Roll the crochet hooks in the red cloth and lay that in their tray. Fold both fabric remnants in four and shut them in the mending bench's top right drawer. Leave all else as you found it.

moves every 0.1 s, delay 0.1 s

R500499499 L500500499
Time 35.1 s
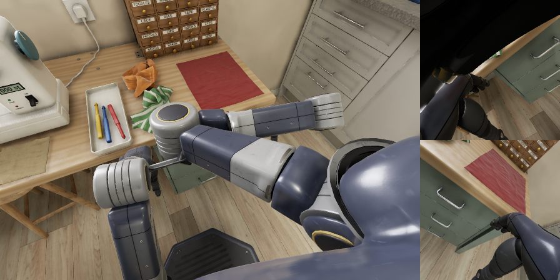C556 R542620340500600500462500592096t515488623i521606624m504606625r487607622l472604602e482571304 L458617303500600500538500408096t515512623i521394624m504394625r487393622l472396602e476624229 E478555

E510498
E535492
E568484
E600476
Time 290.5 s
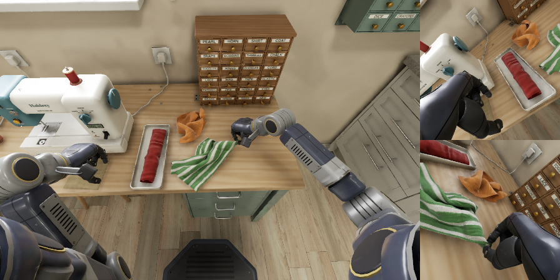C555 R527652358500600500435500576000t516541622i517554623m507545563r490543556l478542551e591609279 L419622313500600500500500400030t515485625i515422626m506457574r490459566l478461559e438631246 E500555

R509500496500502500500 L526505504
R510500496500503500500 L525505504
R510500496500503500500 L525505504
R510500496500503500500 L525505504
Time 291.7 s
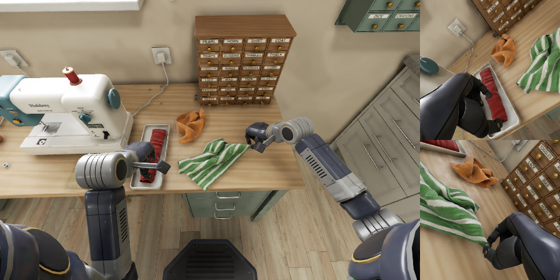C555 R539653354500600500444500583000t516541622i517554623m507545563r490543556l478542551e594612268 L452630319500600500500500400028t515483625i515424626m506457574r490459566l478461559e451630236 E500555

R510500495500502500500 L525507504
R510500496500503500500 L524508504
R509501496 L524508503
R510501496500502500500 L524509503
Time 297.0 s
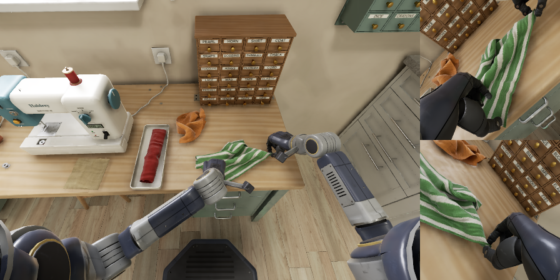C555 R559657347500600500457500590000t516541622i517554623m507545563r490543556l478542551e595615251 L505663323500600500486500401025t516481625i515425626m506457574r490459566l478461559e435630257 E500555

L500501500
hold
L499501499
L499501499t499500500
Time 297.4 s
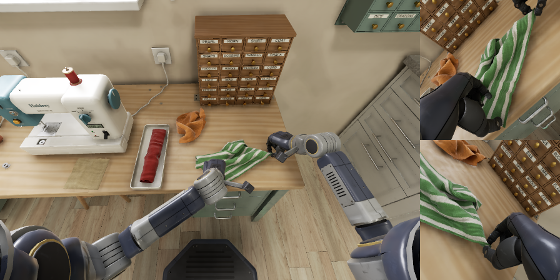C555 R559657347500600500457500590000t516541622i517554623m507545563r490543556l478542551e595615251 L505663323500600500486500401025t516481625i515425626m506457574r490459566l478461559e435630257 E500555

L499502499
Li501500500
hold
Lt499501500
hold
Li500500499
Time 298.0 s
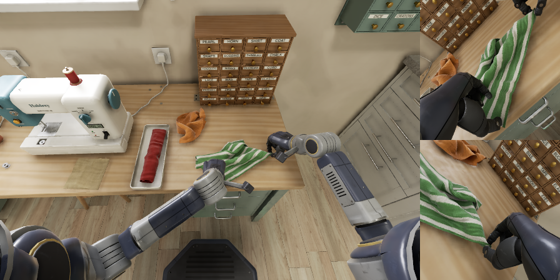C555 R559657347500600500457500590000t516541622i517554623m507545563r490543556l478542551e595615251 L505664323500600500486500401025t515481624i515426625m506457574r490459566l478461559e435630256 E500555

hold
Lt500499500i500501500
Lt500493499i500507500m500500499r500500499
Lt501486497i501513498m500500497r500500497l501500497
Lt501482496i502517496
Lm500500497r500500497
Lt500495500i500505500m500500497r500500497l501499498
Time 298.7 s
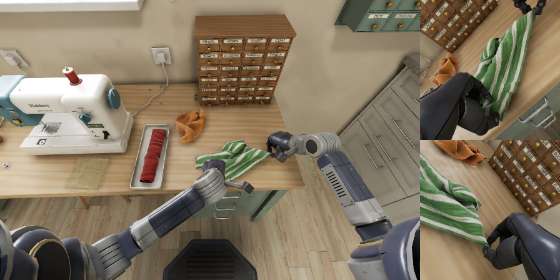C555 R559657347500600500457500590000t516541622i517554623m507545563r490543556l478542551e595615251 L505664323500600500486500401007t516468622i516437623m506457572r490460563l479461557e435630256 E500555

L499500499t500502502i499498502m500500497l501499498
L499501499t500504502i499496502m500500497r500500497l500500498
L499503499i499497501m500500497l500500498
Lt499503501i499497501m500499498r499499498l499499499
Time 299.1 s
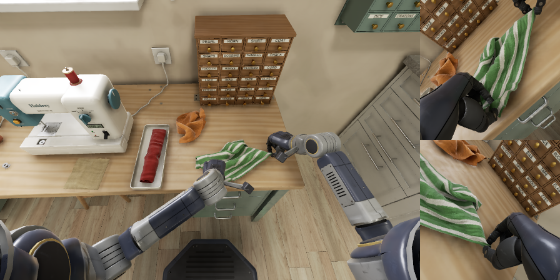C555 R559657347500600500457500590000t516541622i517554623m507545563r490543556l478542551e595615251 L505664323500600500486500401000t516464622i517442623m506457568r491460560l479460554e436630256 E500555

Lt499504502i499496502m500499500r499499500l500499500
Lm500500502r500499502l500500502
Lt500505502i499495502m500500502r500500502
L499503499t500506501i499494501m500500502r500500502l501501502
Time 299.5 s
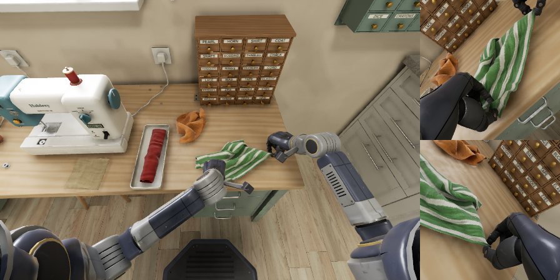C555 R559657347500600500457500590000t516541622i517554623m507545563r490543556l478542551e595615252 L505664323500600501486501401001t515464623i516441624m506456567r490459560l478460555e436630256 E500555

Lt500509501i499492501m500501504r500500502l501501503
L499503499t500510501i499491501m500502504r500499503l500501504
L499502499t500509501i499491501m500501504r500500503
Lt500509502i499492502l500500502
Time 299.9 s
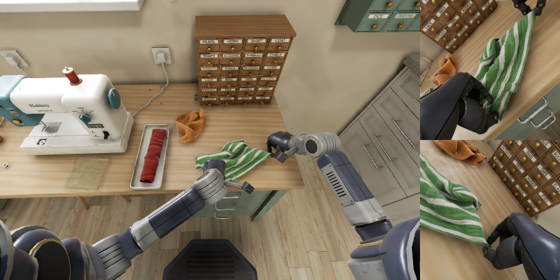C555 R559657347500600500457500590000t516541622i517554623m507545563r490543556l478542551e595615252 L505664323500600500486500401009t515470623i516436624m507458572r490459563l479461558e436630256 E500555

Lt500505501i499495501
Lt500501501m500499501r500501501
Lt500493499i500504499m500499500l500500499
Lt501489498i501508498m500500498r500500497l501500497
Lt501485496i502512497m500500497r500500497
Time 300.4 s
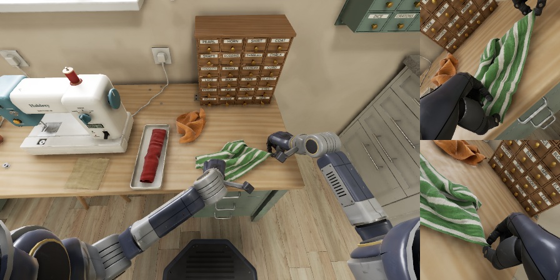C555 R559657347500600500457500590000t516541622i517554623m507545563r490543556l478542551e595615252 L505664323500600500486500401014t515473624i515432625m507457573r490460565l479461559e435630256 E500555

L499502499t502486496i502513497m500500497r500500497l501499497
L499501499t501490497m500500497r500500497l501500498
Lt501494498i501506498m500500497l500500498
L499501499m500500497r500500497l500500498
